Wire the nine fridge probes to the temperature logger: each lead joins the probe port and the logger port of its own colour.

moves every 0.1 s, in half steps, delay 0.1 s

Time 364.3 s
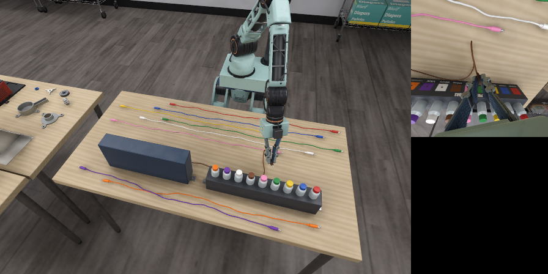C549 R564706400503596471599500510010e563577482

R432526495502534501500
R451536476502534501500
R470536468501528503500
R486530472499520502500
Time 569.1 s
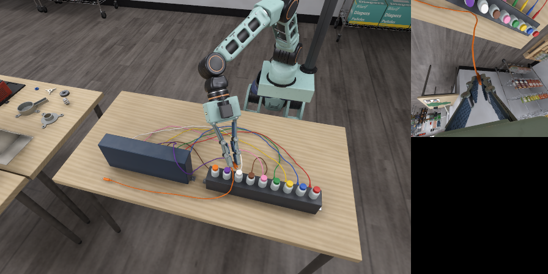C549 R517645357519571432596501527010e564579466

R409448524488536498500
R411448524487536500500
R408446526487536502500
R411448529489536503500e509490511
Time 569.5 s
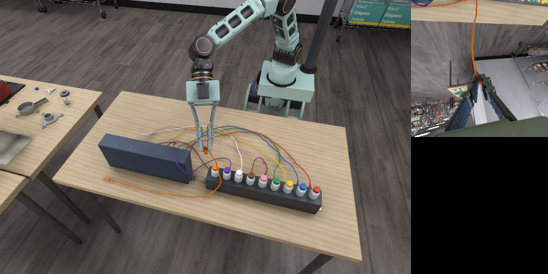C549 R496633363500564424600501500010e564576472

R428460549496534501500
R461478578509526497500
R491498600522516496500
R519514605530506493500
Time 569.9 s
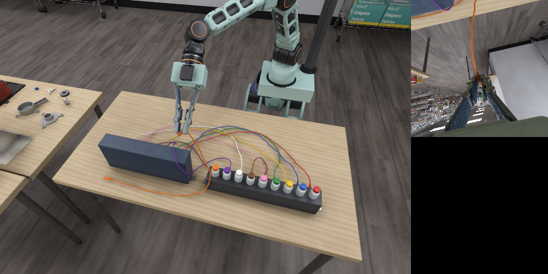C549 R482625374481563425597501476010e567572476

R535526603532502491500
R538530604535500490500
R543532604535498490500
R546536600532498491500
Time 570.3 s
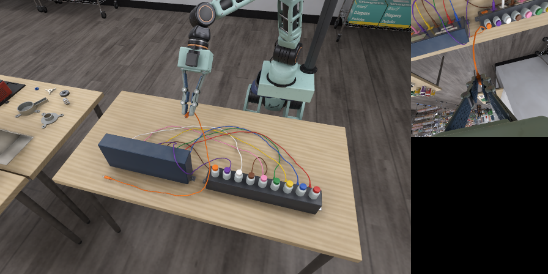C549 R487629397483578440596501473010e574567484

R552542594528500492500
R561546586523500493500
R567550580519498493500
R571552575514498494500
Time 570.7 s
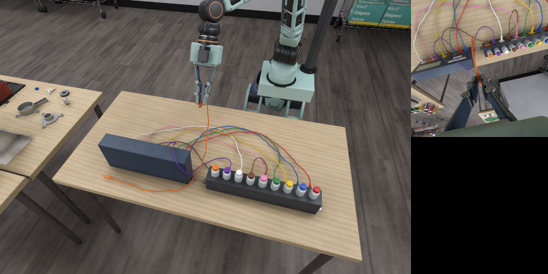C549 R498638417487589457596501473010e581563493

R571554568512498495500
R571558567512500495500
R567568555512500495500
R552584533511498497500
